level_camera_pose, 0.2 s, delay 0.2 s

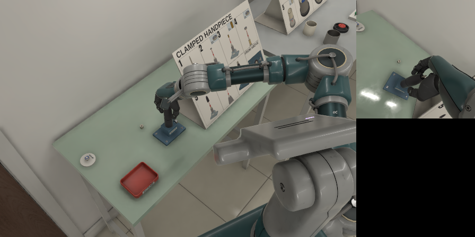R -50 750 648, 0 100 -1, -72 1 69, 33, tips 15 23 125, 24 71 125, 7 71 125, -10 40 62, -22 39 56. Base. Camera 864, -2 77 64, 100 3 0
R488688412500600499428501569033t500500500i500500500m500500500r500500500l500500500 B500500500

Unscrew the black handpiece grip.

R487688412500600499503501600033m500499501r500500504l500500503
